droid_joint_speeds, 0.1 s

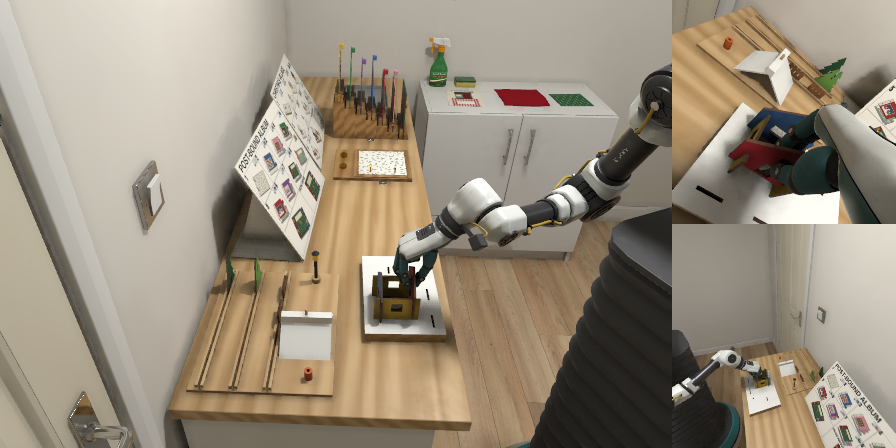R joints -16 27 121 4 -69 37, 370 -355 101, 3 0 -100, 93 -36 3, 0, tips 15 41 125, 23 55 126, 7 54 125, -10 43 56, -22 41 51. Torso joints 457. Base. Camera 826 325 810, -31 -76 -57, -93 38 0

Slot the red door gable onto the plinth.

[0.00, -0.05, -0.07, -0.03, 0.07, -0.03, 1.00, 0.000, 0.000, 0.000, 0.000, 0.000, 0.000, 0.000, 0.000, 0.000, 0.000, 0.000, 0.000, 0.000, 0.000, 0.000, 0.000, 0.000, 0.000, 0.00]
